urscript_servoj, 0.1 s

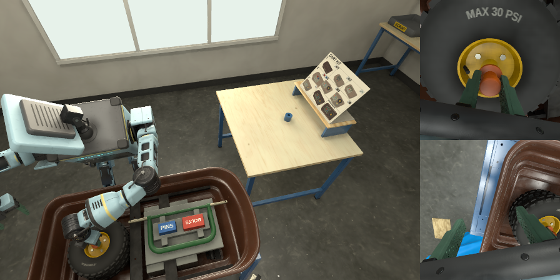R joints 147 61 -84 115 114 -109 34, 419 -296 323, 0 0 -100, -42 91 0, 80. L joints 130 3 -97 77 99 -85 47, 524 -48 151, 0 0 -100, 44 90 0, 28. Torso joints 326. Base. Camera 939 371 1227, -62 16 -77, 25 97 0
servoj([2.5608, 1.0586, -1.4592, 2.0085, 1.9810, -1.9061, 0.5973]) # right
rq_move(69) # right
servoj([2.2663, 0.0507, -1.6863, 1.3475, 1.7206, -1.4890, 0.8231]) # left
rq_move(189) # left
set_torso([0.326])
set_base([0.000, 0.000, 0.0000])

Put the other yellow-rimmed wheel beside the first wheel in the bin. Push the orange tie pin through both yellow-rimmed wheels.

servoj([2.2637, 0.0504, -1.6879, 1.3486, 1.7180, -1.4865, 0.8245]) # left
rq_move(134) # left
set_base([0.000, 0.000, 0.0002])
